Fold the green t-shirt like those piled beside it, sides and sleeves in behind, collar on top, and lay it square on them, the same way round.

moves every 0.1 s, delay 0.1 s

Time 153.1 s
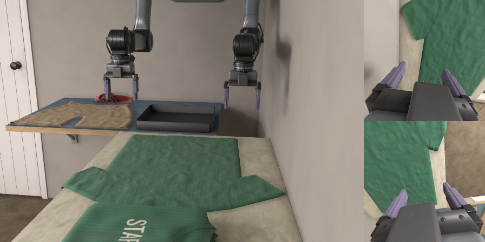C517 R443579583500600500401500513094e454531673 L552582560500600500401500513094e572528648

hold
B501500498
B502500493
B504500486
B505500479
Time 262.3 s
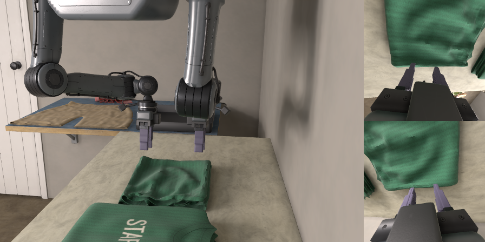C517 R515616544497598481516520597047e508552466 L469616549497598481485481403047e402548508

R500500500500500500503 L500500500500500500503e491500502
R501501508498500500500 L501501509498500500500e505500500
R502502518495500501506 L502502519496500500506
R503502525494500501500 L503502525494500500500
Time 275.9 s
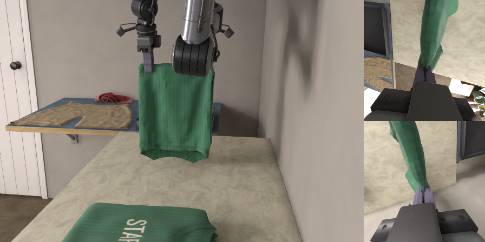C517 R519550568503597523515476596008e507527472 L471549573503597524485524404008e433457614

R500486500e504480497 L500487500e500484499
R500493500 L500493500e500492500
Le501497500
hold
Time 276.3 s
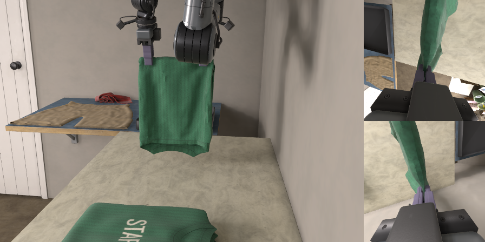C517 R518545568503597523515476596008e508519471 L471545573503597524485524404008e433451613

hold
hold
hold
hold
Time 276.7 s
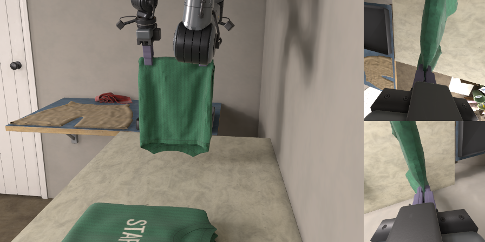C517 R518545568503597523515476596008e508519471 L471545573503597524485524404008e433450613

hold
hold
hold
hold
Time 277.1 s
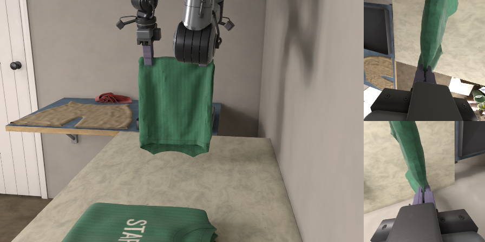C517 R518545568503597523515476596008e507519471 L471545573503597524485524404008e433450613

hold
hold
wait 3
Re508501498
Re512502497
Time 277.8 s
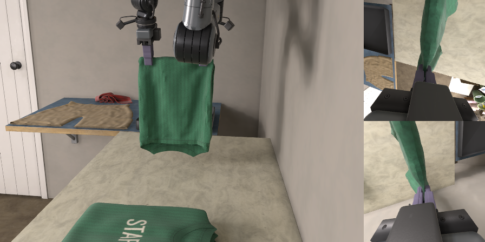C517 R518545568503597523515476596008e509520471 L471545573503597524485524404008e433451613

Re512501497
R502499501501501500500 L501499502500501500500e501494501
R503498501501502500500 L503498504501502500500e503490502
R504498500501503500500 L504498505501503500500e505488500
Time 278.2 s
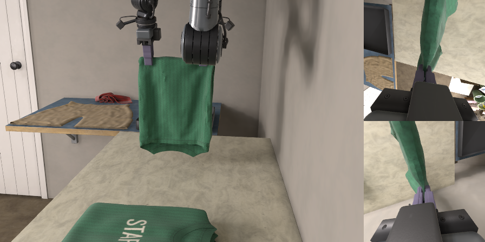C517 R519545568503597524516476596008e512520470 L471545574504597524484524404008e434448614

R505498499501504500500 L505498505501504500500e504488501
R506498500501505499500 L507497507501504500500e503487502
R506497500501505499500 L508497509501505500500e503487500
R507496500502506500500 L509496511502506499500
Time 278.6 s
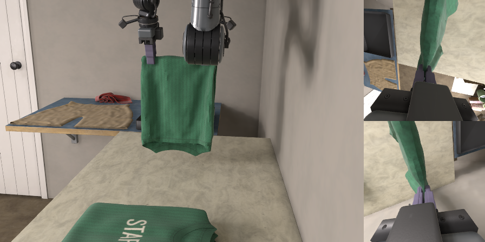C517 R521544568505597525522475594008e514520470 L474544576505597525479525406008e435443614

R507496500502507500500 L509496510502507499500
R508496500501507500500 L510496511502507500500
R508496500501507499500 L511496511502507500500
R507496500502507499500 L510496510502507499500
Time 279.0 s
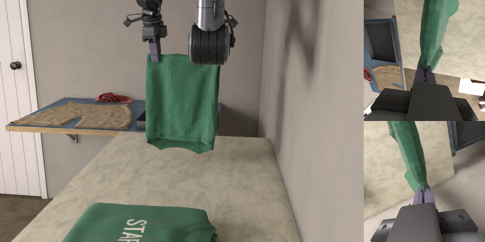C517 R524542568508596526531473591008e517520469 L478542581508596527469528409008e434441615

R508496500502506499500 L511496510501506499500
R508496500501506500500 L511496511501506500500
R507496500501507500500e511499500 L511496511502507500500
R507496500502507499500 L511496511502507499500
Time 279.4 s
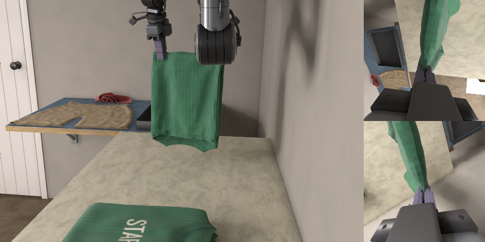C517 R527541568511596527538471588007e520520469 L482541585511596527462529412008e432439615

R507496500502507499500 L511496510502507499500
R506497501501507500500 L511496510501507499500
R506496501501507500500 L512496510501507499500
R507496500501507499500 L511496511502507499500
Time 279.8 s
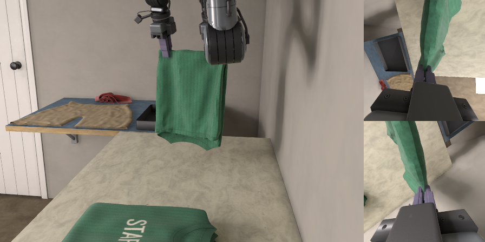C517 R530539568514595528547469583007e525519469 L487539590515595528453531417008e431438616

R507496500501507499500 L511496510502507499500e498494501
R506496501501507499500 L512496510501507499500e498492500
R506496501502507499500 L512496510501507499500e498494502
R506496500502506499500 L512496510502506499500
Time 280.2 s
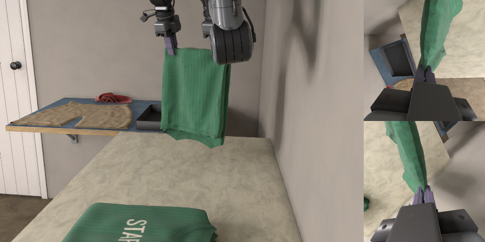C517 R533537569519594527556467576007e531518470 L493537595520594528444534424008e429435616

R506496500501506499500 L512496510502507499500
R506496501501507499500 L512496509501507499500
R505497502501507499500 L512496510501506499500
R505497501501506499500 L511496509501506499500
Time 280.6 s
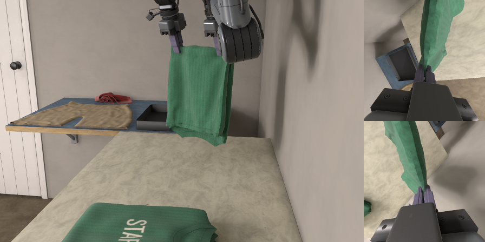C517 R535536569523593527562464570007e534518470 L498536599523593528439536430008e429434616

R504497500501505500500 L509497508501506500500
R503497501501505500500 L508497506501505500500
R503498501500504500500 L507498504501504499500
R502498501500502499500 L505498504
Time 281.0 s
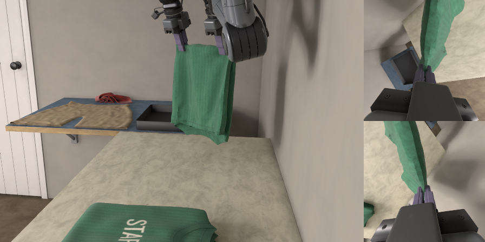C517 R537534569526593527567463564007e537517472 L502534602526593527433537435008e429433616

R501499500500502500500 L502499502500501500500
L502499501500501500500
L501500500
hold
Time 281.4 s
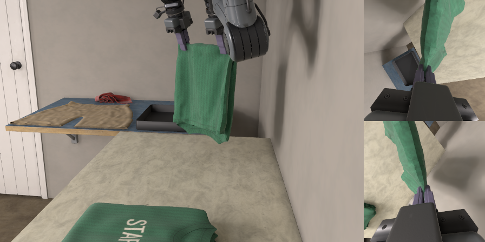C517 R538534569526593526569463563007e538517472 L504534603527593526432538437008e428433616

hold
hold
hold
L500500500500501500500 B496500496
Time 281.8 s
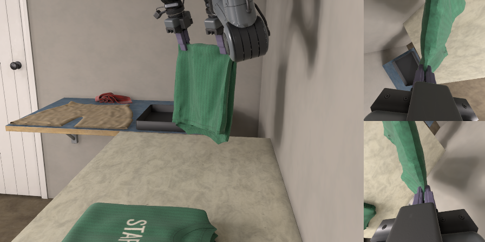C517 R538534569526593526569463563007e538517472 L504534603527593526432538437008e428433616

B489500487
L499500499 B480500476
B472501466
B465502458
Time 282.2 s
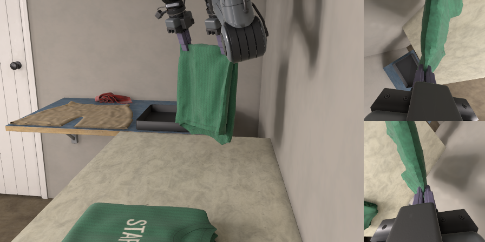C517 R539534560528593524572463559007e532517460 L506534595528593525428538441008e432433611

B459502450
B453502442
B447503435
B442504430
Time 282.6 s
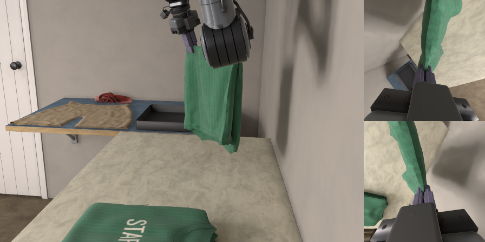C517 R538534534531593520579463549007e520517439 L511534574532593521421538451008e439433601

B439504426
B437505423
R500500500500500499500 B436505421
B435505421
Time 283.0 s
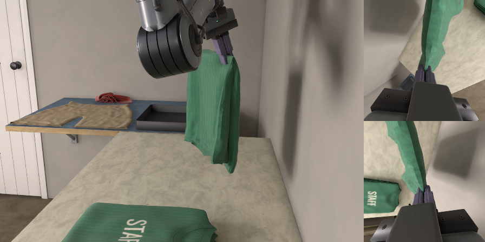C517 R530534493534593513588463530007e490517405 L512534538535593513412538470008e448433581

B436505422
R499500500500501500500 B438504425
B442504428
B446504433
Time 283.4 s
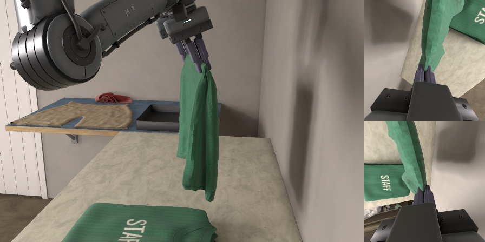C517 R507534449537593503593463505007e442517371 L502534496537593503407538495008e452433552

B450503439
B456502446
B463502454
R502499501 B470501463
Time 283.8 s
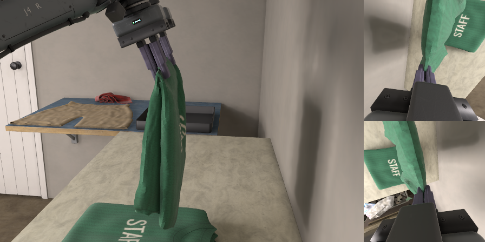C517 R486534422537593496592463488007e410517358 L490534470537593496408537512008e451433535

B477500476
B485500491
B493500500
hold
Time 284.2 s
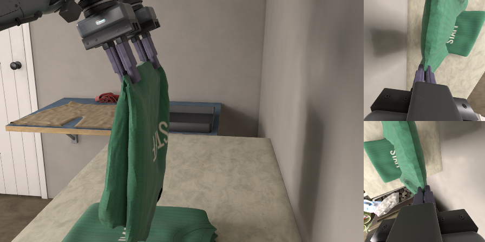C517 R476534415537593494591463483007e399517356 L482534462537593494409538517008e448433531

hold
hold
hold
hold
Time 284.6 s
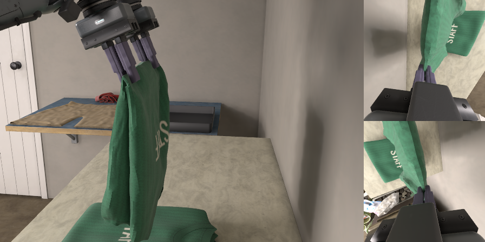C517 R477534415537593494591463483007e400517356 L483534463537593494409538517008e448433531

hold
hold
hold
hold
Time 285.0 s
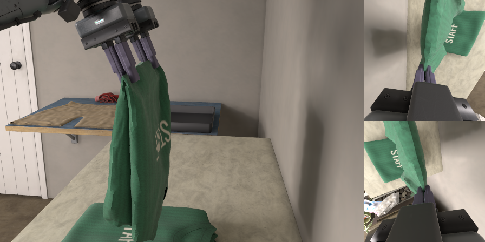C517 R477534415537593494591463483007e400517356 L483534463537593494409538517008e448433531

hold
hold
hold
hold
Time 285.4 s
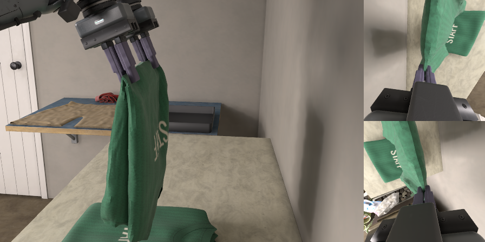C517 R476534415537593494591463483007e400517356 L483534463537593494409538517008e448433531

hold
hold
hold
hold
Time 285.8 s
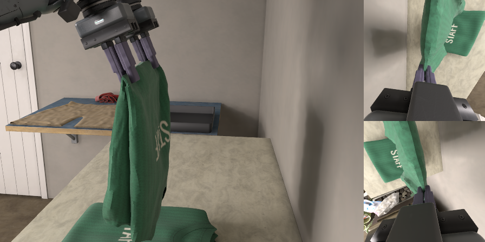C517 R477534415537593494591463483007e400517356 L483534463537593494409538517008e448433531

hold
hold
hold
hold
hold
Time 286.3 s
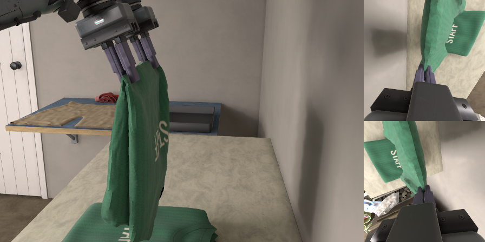C517 R477534415537593494591463483007e400517356 L483534463537593494409538517008e448433531

R502500500 L502500500
R504500499 L504500499
R505499499 L505499499
R506499498 L506499499
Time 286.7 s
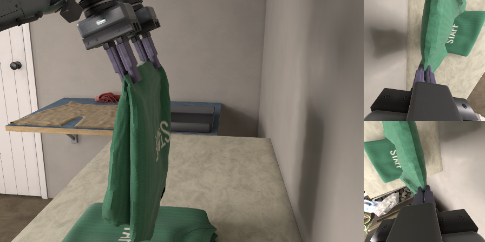C517 R478534415537593494591463483007e400517356 L484534462537593494409538517008e448433530

R507500498 L508499498
R509500498 L508500498
R510499498 L510500498
R511499498 L512499498
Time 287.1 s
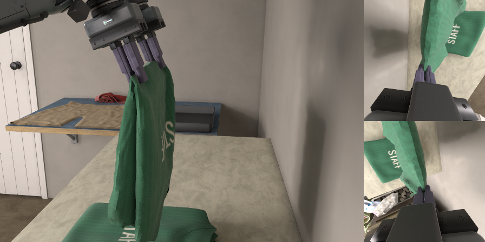C517 R481534414537593494591463483007e401517358 L487534462537593494409538517008e448433529

R512499498 L513499497
R514499497 L513499497
R516499497 L515499497
R516500497 L516499497
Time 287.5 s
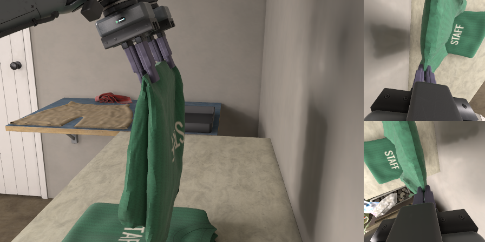C517 R488534413537593494591463483007e404517362 L494534460537593494409538517008e449434527

R517499496 L517499497
R517499496 L517499496
R518499497 L518499496e504499490
R517500496 L518499496e504499490
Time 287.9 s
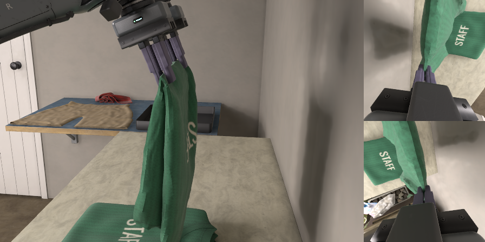C517 R494533411537593494591463483007e406517364 L500533459537593494409537517008e450434524

R517499496 L518499497e504501491
R518499497 L517500497e503501491
R518500497 L517500497e503502491
R518500496 L518500497e504501490
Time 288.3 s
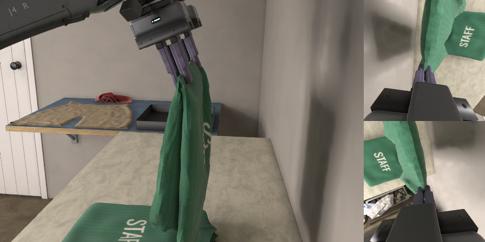C517 R502533410537593494591463483007e410517367 L508533457537593494409537517008e452434520

R517500496 L517500496
R517500496 L517500496
R517501496 L518501496
R518501497 L518501497
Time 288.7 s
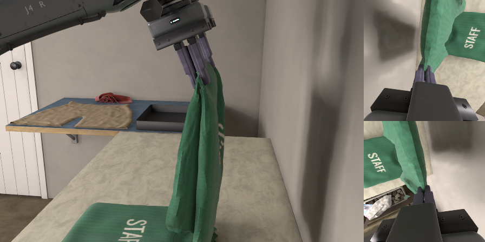C517 R511534408537593494591463483007e416515371 L517534455537593494409537517008e453436514

R518501497 L517501497
R517502497 L517503497
R516504497 L517505497
R516505497 L516506497
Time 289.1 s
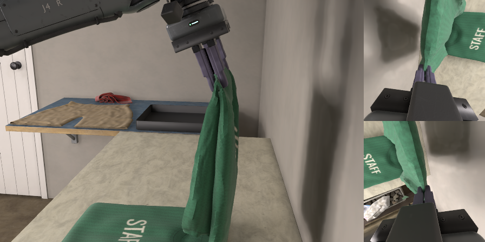C517 R517535407537593494591463483007e420514372 L524535454537593494409537517008e454438509

R515508497 L515507497
R512510497 L512510498
R508512498 L508512499
R504513499 L505513499
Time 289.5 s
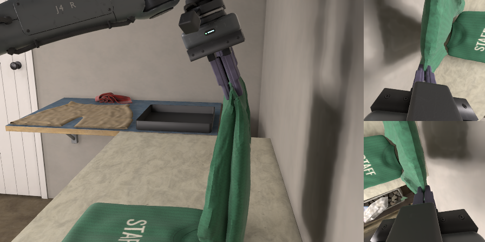C517 R523539405537593494591463483007e424512373 L530539453537593494409537517008e454442503

R501513500 L502512500
R499512500 L499511500
R499510500 L499510500
R498509500 L498509500
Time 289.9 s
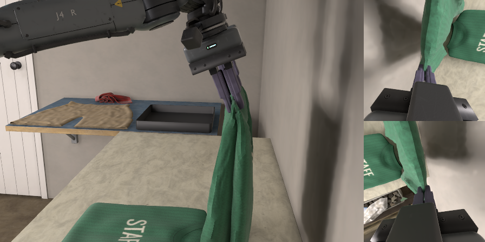C517 R524545405537593494591463483007e423512372 L530545453537593494409537517008e454446500

R498508500 L498507500
R498506500 L498506501
R499504500 L499505501
R499503500 L499504500
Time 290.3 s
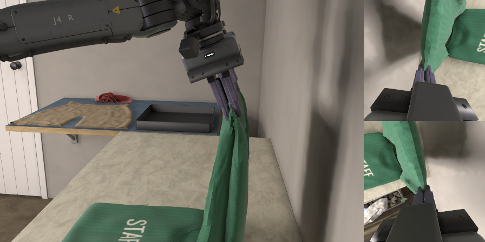C517 R523548405537593494591463483007e422513371 L529548453537593494409538517008e454448500

R499502500 L499502500
hold
hold
hold
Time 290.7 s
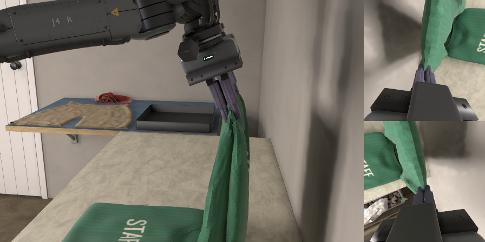C517 R523548405537593494591463483007e422513371 L529548453537593494409538517008e454449500

hold
hold
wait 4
R499501500 L499501500
R497502500 L497502500
